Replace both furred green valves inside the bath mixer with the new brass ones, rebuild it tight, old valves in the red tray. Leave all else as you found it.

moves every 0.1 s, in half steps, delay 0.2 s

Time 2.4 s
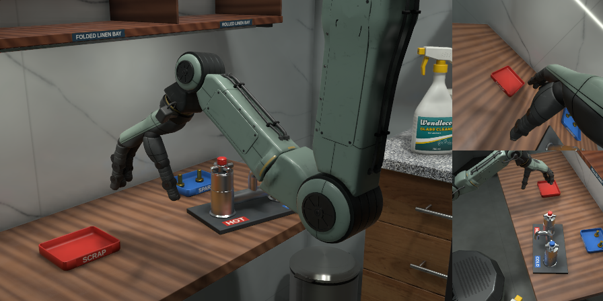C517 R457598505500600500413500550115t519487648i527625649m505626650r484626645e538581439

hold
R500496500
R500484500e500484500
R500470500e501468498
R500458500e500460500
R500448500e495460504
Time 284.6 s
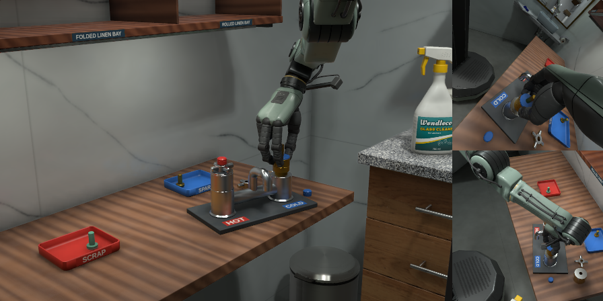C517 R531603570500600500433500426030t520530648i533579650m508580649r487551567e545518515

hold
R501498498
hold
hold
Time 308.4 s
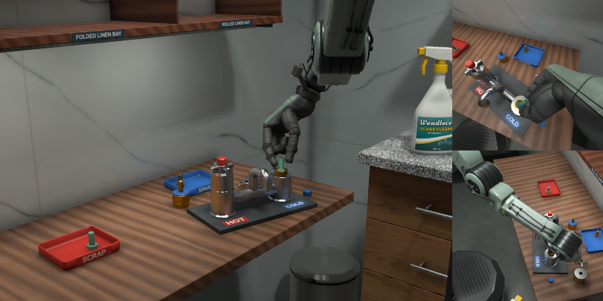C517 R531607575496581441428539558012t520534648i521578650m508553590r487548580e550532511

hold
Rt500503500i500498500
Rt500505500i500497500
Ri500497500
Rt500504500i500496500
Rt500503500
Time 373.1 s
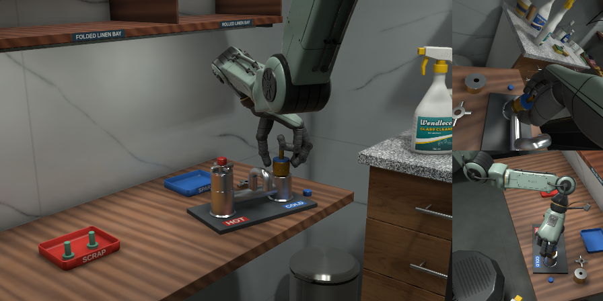C517 R531605570499600499599501514047t519523649i530589650m509589650r487549579e528545480

R500502500502424501500
R500502500502428501500
R500500500502432501500
R500500500503436502500
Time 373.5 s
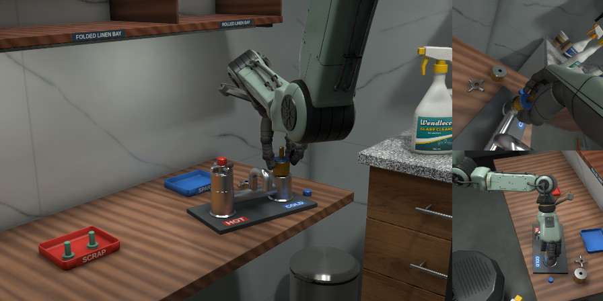C517 R531605570500600499574501567046t519524649i531589650m509589650r487549580e534553464

R499500502503440502500
R501500503502442501500
R502500501502444501500
R500500500501444503500
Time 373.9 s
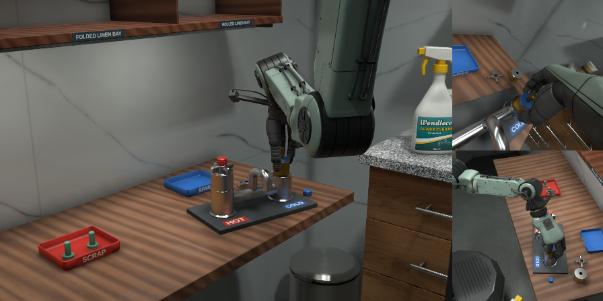C517 R530605570500600500533500595046t519524649i531589650m509589650r487549580e539555455

R500500500499444502500
R502500501500444500500
R502500501502444501500
R502500501502446501500
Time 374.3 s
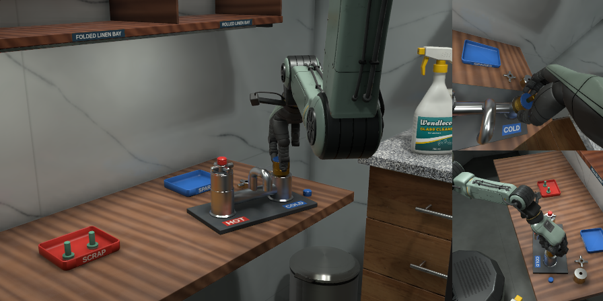C517 R530605570500600499489501599046t519524649i531589650m509589650r487549580e542555455

R500500500500442500500
R500500500497438501500
R500500500497434501500
R502500501500428500500
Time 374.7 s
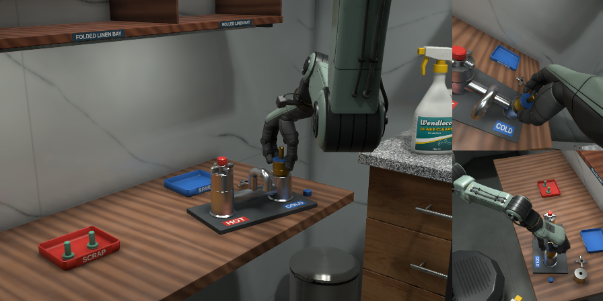C517 R530605570500600501448500585046t519524649i531589650m509589650r487549580e545554461

R502500501500426500500
R500500500497424501500
R500500500497422501500
R500500500498420499500
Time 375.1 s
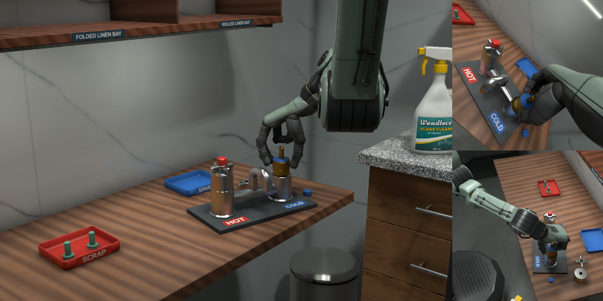C517 R531606570500600501412500547046t519524649i531589650m509589650r487549580e548549475

R500500500498422499500
R500498500498426499500
R500498500498430499500
R498498499498436499500
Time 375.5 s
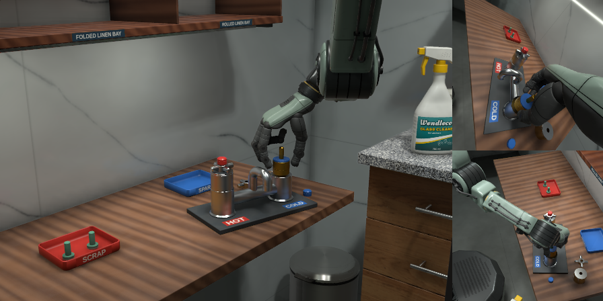C517 R531606570500600501401500488046t519524649i531589650m509589650r487549580e550538494

R498498499498442499500
R500500500498448499500
R501498498500458500500
R500498500500468500500
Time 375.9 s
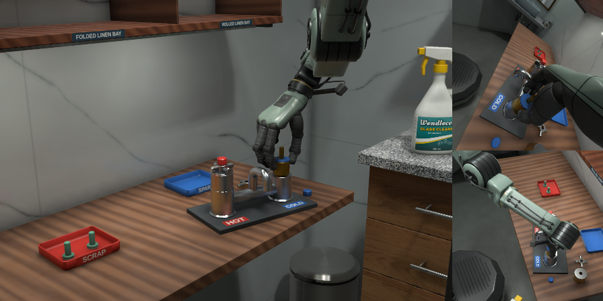C517 R530606570500600500419500442046t519524649i531589650m509589650r487549580e548524510

R500500500499480497500
hold
R499500497500498500500
hold
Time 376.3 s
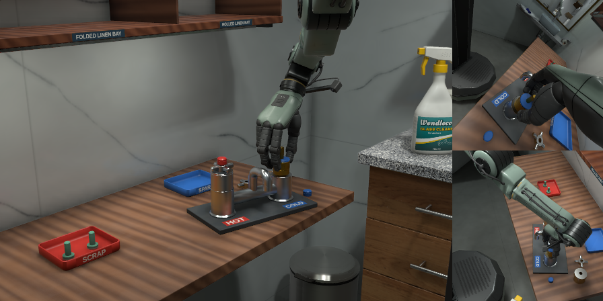C517 R531605570500600500436500423046t519524649i531589650m509589650r487549580e545511520

R500500500
hold
hold
Rt500501500i500499500
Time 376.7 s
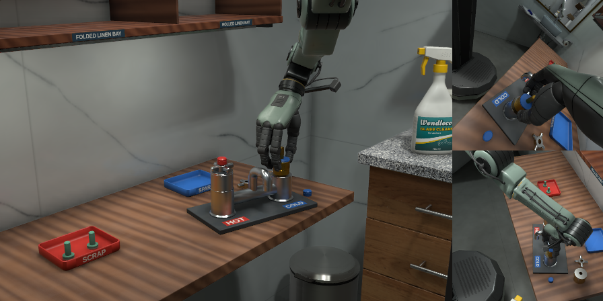C517 R530606570500600500437500422046t519524649i531589650m509589650r487549580e545512519

R500500500500502500500t500505500i500496500m500496500
Rt500506500i500495500
Rt500506500i500495500m500495500
Rt500500499i500495500m500495500
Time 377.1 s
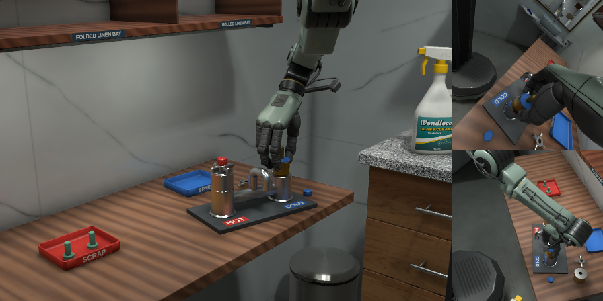C517 R530606570500600500436500423042t519526649i531587650m509587650r487549580e545511519

R500500500500502500500i500495500m500495500
Ri500495500m499500500
R500498500500504500500t502521496i499492498m499493498r500500498
R500500500500516500500t504541487i497483494m499484493r500500496
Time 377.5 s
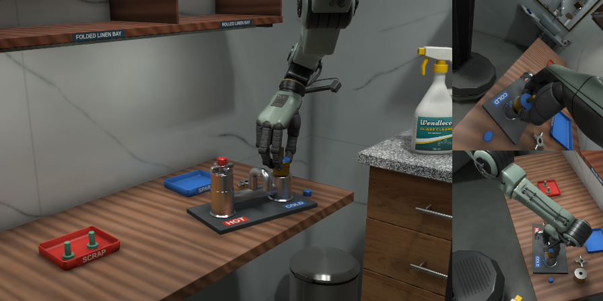C517 R530606570500600500435500424036t519526648i531581650m509582650r487549580e545512519

R500500500500530500500t507554476i496475490m499476489
R499500497500542500500t507551476i496474490m499476489r500500496
R498500499500552500500t507551476i496473490m499474489r500500497
R498500499500558500500r500500497
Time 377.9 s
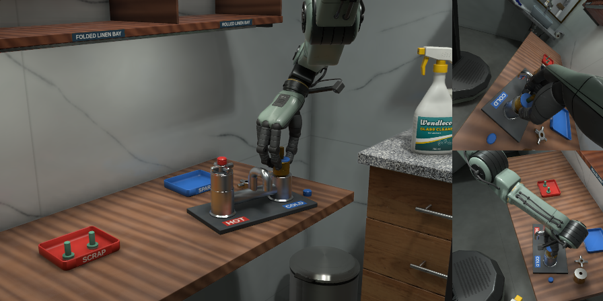C517 R531606570500600500424500435031t519531648i531581650m508581649r487549576e546518514

R498500499502566501500r500501497
R498500499502572501500
R498500499502576501500r500501497
R497500501500578500500
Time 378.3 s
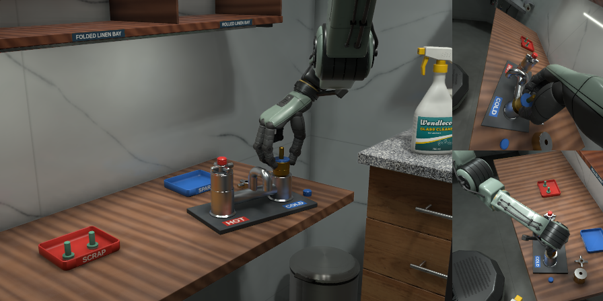C517 R531606570500600500403500477031t519531648i530581650m507581649r487549572e550533500

R497500501500578500500r500501497
R499500502502578501500
R500500500502576501500
R499500502500574500500r500501499
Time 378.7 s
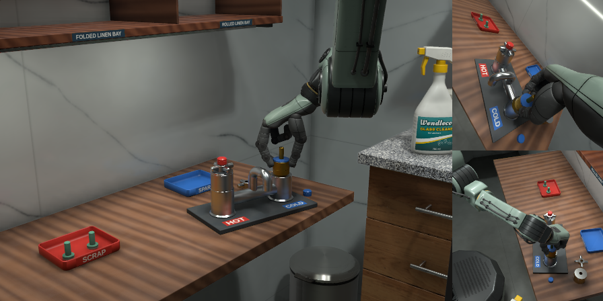C517 R531606570500600499407500536031t519531648i530581650m507581649r487550569e549546481

R499500502501570498500
R499500502501564498500
R499500502501562498500
R500500500501560498500
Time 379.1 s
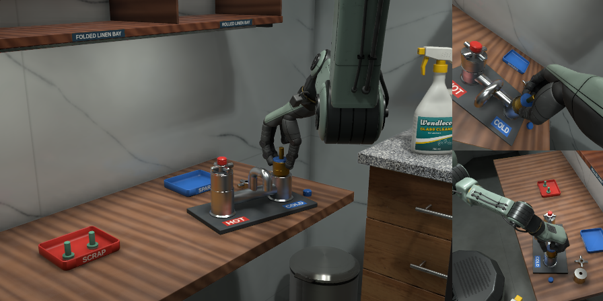C517 R530606570500600499440500580031t519531648i530581650m507581650r487552567e546553465

R500500500502558501500
R502500501500556500500
R502500501500554500500
R500500500501554498500
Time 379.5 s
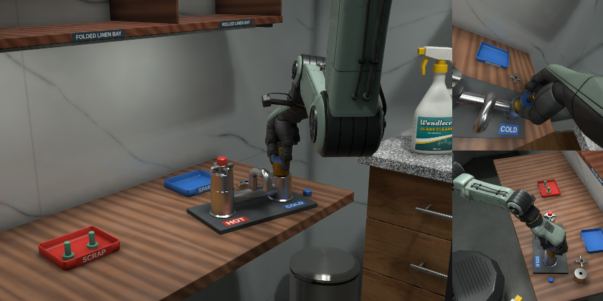C517 R530606570499600500481500598031t519531648i530581650m507582650r487552567e543555456

R500500500501554498500
R502500501500556500500
R502500501500558500500
R502500501500560500500
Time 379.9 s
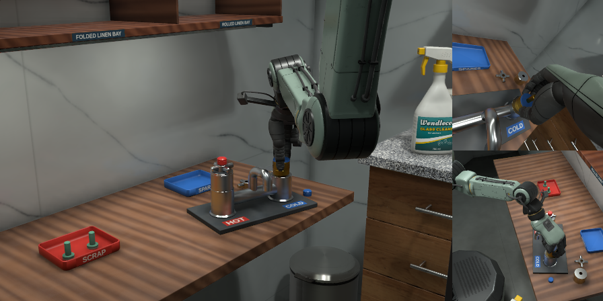C517 R530606570500600500523500597031t519531648i530581650m507581650r487552567e540555454

R502500501500564500500
R503500499498568499500
R503500499498570499500
R503500499500574500500
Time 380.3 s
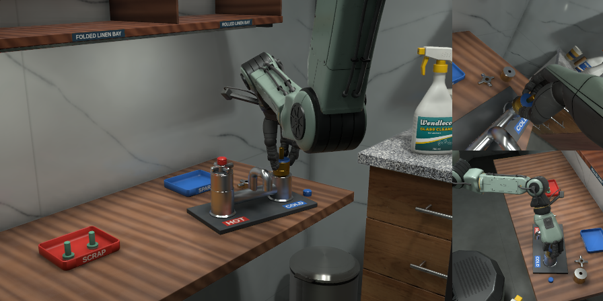C517 R530606570500600500565500576031t519531648i530581650m507581650r487552567e536554459

R501500498500576500500
R501500498497578501500
R501500498497580501500
R501500498498578499500
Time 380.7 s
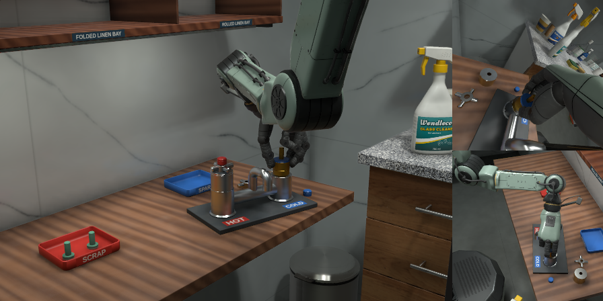C517 R530606570500600501596500528031t519531648i530581650m507581650r487552567e530549473

R501500498500576500500
R501500498500574500500
R501500498497568501500
R501500498499564502500
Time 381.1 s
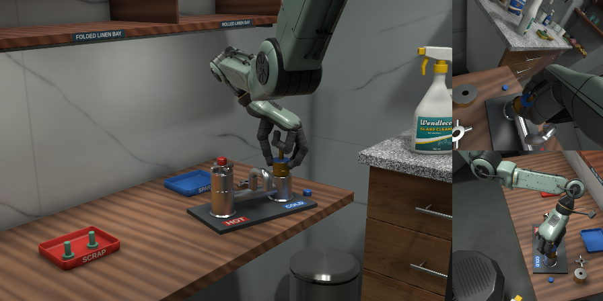C517 R530606570500600501595500469031t519531648i530581650m507581650r487552567e525538491

R502500497500556500500t505550476m499474488
R501500496500546500500
R501500496499530502500
R501500496499512502500
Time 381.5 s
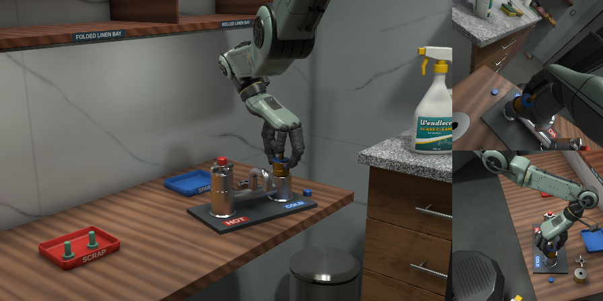C517 R531606570501600500571500430031t519531648i530580650m506581649r487552567e524524507

hold
hold
Rt504537486i498481494m501482493
Rt501511498i499494499m501495499
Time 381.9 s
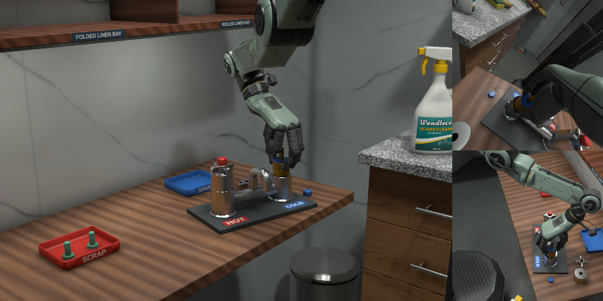C517 R531606570500600500564500423030t518531648i530580650m505580649r487552567e525519512

R499500497t500499500i500501500m500501500
R499500497500496500500
Ri500501500
R498500499500494500500t500501500i500501500m500501500
R500500500500478500500t499499499i499504500m500504500
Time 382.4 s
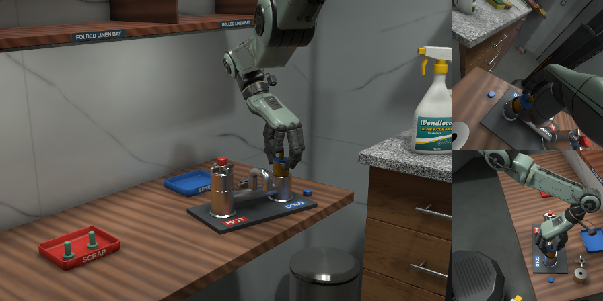C517 R531606570500600500565500424035t519527649i531582650m505581649r487552567e525519512

R500502500500460500500t500495499i500508500m501508500r500498504
R498502499500446500500t500494499m502508500r500497507
R498500499502438501500t501497500i501503500m502504500r500498509
R500500500503430499500t501500501r500499507
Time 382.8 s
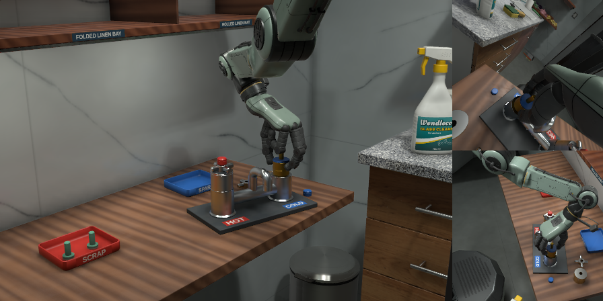C517 R531606570500600499580500439044t518524648i530588650m506587649r487550570e524525507

R500500500503424499500i500499500m501499500r500500505
R500500500501422498500
R500500500501422498500t500501500r500500502
R499500502502422501500
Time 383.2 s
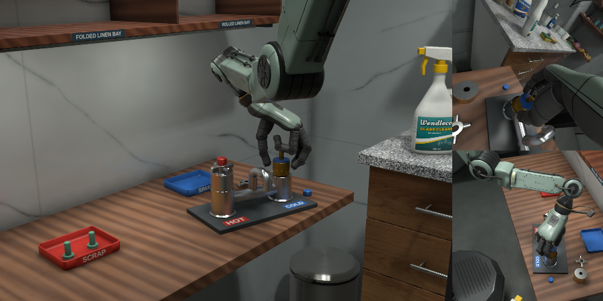C517 R531606570500600500599500490047t519523649i531589650m508589649r487549578e525539489

R499500502502420501500
R500500500503422499500
R500500500503424499500
R500500500502428501500
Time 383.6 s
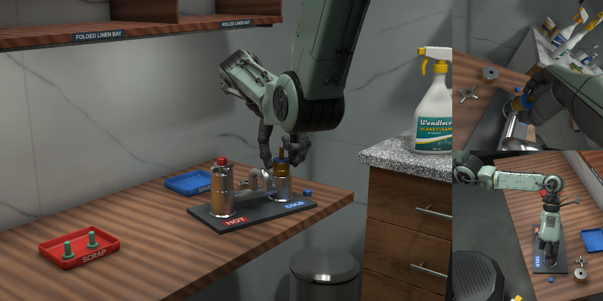C517 R530606570500600499588501548046t519523649i531589650m508589649r487549580e531549472

R500500500502432501500
R499500502502436501500
R501500503502440501500
R502498501503442502500
